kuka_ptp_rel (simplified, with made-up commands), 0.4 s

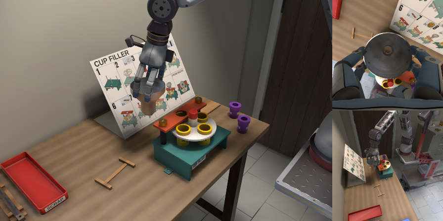R joints -32 21 98 -2 49 97, 799 308 243, 19 9 -98, 44 -90 0, 93, tips 19 -54 147, 18 55 147, -18 55 147, -18 -54 148. Torso joints 374. Base. Camera 236 836 657, 57 -61 -55, -74 -68 -1

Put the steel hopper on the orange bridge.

PTP_REL {A1 1.83, A2 -11.47, A3 12.34, A4 0.48, A5 -0.91, A6 -2.09}
GRIP(77.7)
